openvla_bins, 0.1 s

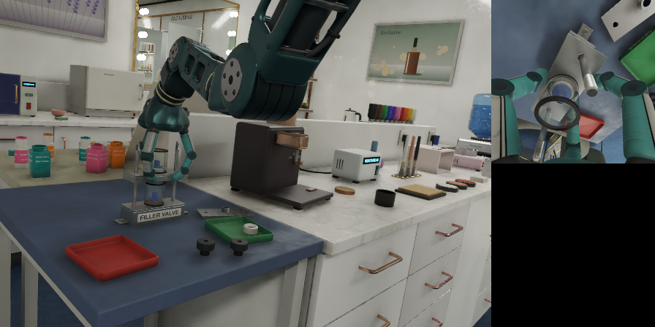R -173 22 801, -11 98 17, 70 20 -69, 54, tips 0 -45 152, 26 15 150, -26 15 150. Camera 1160, 11 -98 -18

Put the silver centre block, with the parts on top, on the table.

129 119 126 128 128 128 64 128 128 128 128 128 128 128 128 128
